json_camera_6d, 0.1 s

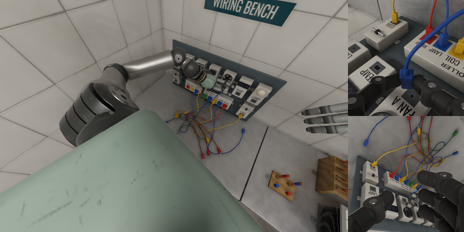R 392 11 317, -25 17 95, -96 7 -26, 27, tips 0 -23 145, 23 21 146, 0 21 146, -23 21 146. L 258 -142 670, 77 36 53, -52 -14 85, 9, tips 0 15 144, 23 -77 145, 0 -12 146, -23 -78 145. Base. Camera 1571, 0 -54 -84
{"right": {"position": [0.392, 0.011, 0.317], "rotation": [0.114, 0.982, -0.147, -0.962, 0.073, -0.261], "gripper": 0.027, "thumb": [0.000, -0.023, 0.145], "index": [0.023, 0.021, 0.146], "middle": [0.000, 0.021, 0.146], "ring": [-0.023, 0.021, 0.146]}, "left": {"position": [0.258, -0.142, 0.670], "rotation": [-0.376, 0.923, -0.076, -0.515, -0.140, 0.846], "gripper": 0.009, "thumb": [0.000, 0.015, 0.144], "index": [0.023, -0.077, 0.145], "middle": [0.000, -0.012, 0.146], "ring": [-0.023, -0.078, 0.145]}, "base": [0.000, 0.000, 0.000]}

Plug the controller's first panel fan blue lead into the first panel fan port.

{"right": {"position": [0.392, 0.011, 0.317], "rotation": [0.114, 0.983, -0.147, -0.962, 0.072, -0.262], "gripper": 0.027, "thumb": [0.000, -0.023, 0.144], "index": [0.023, 0.022, 0.146], "middle": [0.000, 0.022, 0.146], "ring": [-0.023, 0.022, 0.146]}, "left": {"position": [0.264, -0.146, 0.674], "rotation": [-0.371, 0.926, -0.077, -0.511, -0.134, 0.849], "gripper": 0.000, "thumb": [0.000, -0.008, 0.132], "index": [0.023, -0.073, 0.147], "middle": [0.000, 0.024, 0.123], "ring": [-0.023, -0.073, 0.146]}, "base": [0.000, 0.000, 0.000]}
